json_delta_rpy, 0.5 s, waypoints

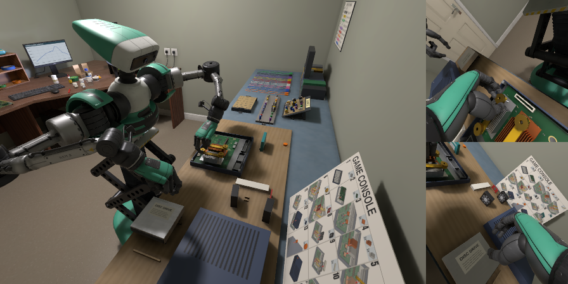R 398 -324 163, 0 0 -100, 91 42 0, 32, tips 15 23 125, 23 71 126, 6 70 126, -10 40 66, -22 39 60. L 380 26 81, 1 0 -100, 38 93 0, 17, tips 14 -32 124, 23 -65 126, 6 -63 125, -10 -43 56, -22 -42 51. Base. Camera 698 -702 644, -29 78 -55, 94 34 -1

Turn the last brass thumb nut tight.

{"right": {"position": {"x": 0.0, "y": 0.6, "z": 0.0}, "thumb": {"thumb_x": 0.2, "thumb_y": 0.1, "thumb_z": 0.0}, "index": {"index_x": 0.0, "index_y": -0.1, "index_z": 0.0}, "middle": {"middle_x": 0.0, "middle_y": 0.1, "middle_z": 0.0}, "ring": {"ring_x": 0.0, "ring_y": -0.1, "ring_z": -0.5}, "little": {"little_x": 0.2, "little_y": -0.1, "little_z": 0.0}}, "left": {"position": {"x": -0.1, "y": -0.5, "z": -1.0}, "rotation": {"roll": 0.1, "pitch": 0.3, "yaw": -62.6}, "grip": 0.02, "thumb": {"thumb_x": 0.9, "thumb_y": -6.8, "thumb_z": -1.6}, "index": {"index_x": -0.8, "index_y": 7.9, "index_z": -2.7}, "middle": {"middle_x": 0.0, "middle_y": 5.7, "middle_z": -2.5}, "ring": {"ring_x": -0.2, "ring_y": 1.2, "ring_z": 1.1}, "little": {"little_x": 0.6, "little_y": 0.6, "little_z": 0.3}}, "base": {"forward": 0.3, "left": -0.2, "turn_left": 0.0}}
